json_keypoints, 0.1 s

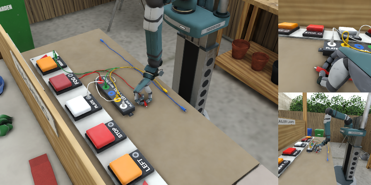R 489 218 2, 14 57 -81, 96 -28 -4, 2, tips 18 32 108, 19 54 109, 7 43 69. Base. Camera 1110 1033 1005, -43 -60 -67, -81 59 0
{"arm": {"points": [472.3, 149.4, 98.7, 478.2, 221.1, 2.1, 498.9, 214.9, 1.2], "thumb": [18.1, 32.1, 108.3], "index": [19.0, 54.1, 108.7], "middle": [6.6, 43.5, 68.9]}, "base": [0.0, 0.0, 0.000]}

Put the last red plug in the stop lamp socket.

{"arm": {"points": [472.4, 149.7, 97.4, 479.2, 221.1, 0.6, 498.3, 215.4, -0.2], "thumb": [20.1, 53.3, 92.7], "index": [23.9, 31.8, 91.1], "middle": [6.6, 43.5, 66.8]}}
